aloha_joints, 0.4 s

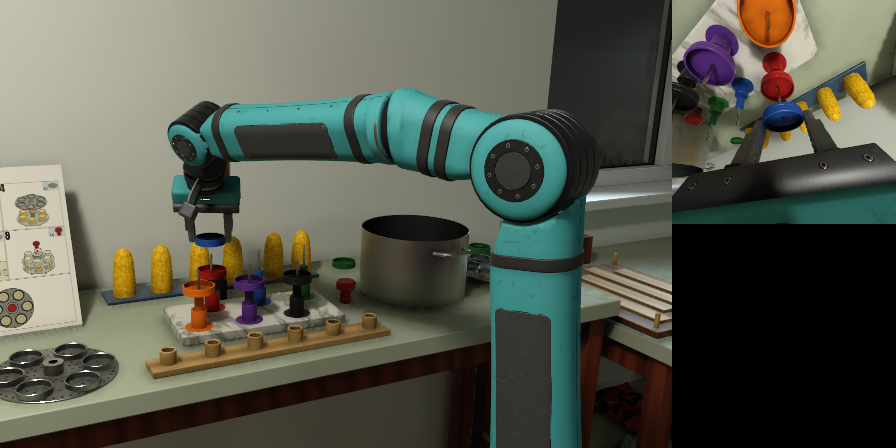R joints -22 -1 97 -25 65 56, 708 172 159, 45 -22 -87, 46 89 0, 53. Camera -492 639 505, 83 -50 -24, -51 -86 3
[-0.385, -0.011, 1.700, -0.430, 1.126, 0.983, 0.48]

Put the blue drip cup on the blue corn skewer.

[-0.246, -0.074, 1.775, -0.390, 1.062, 0.849, 0.43]
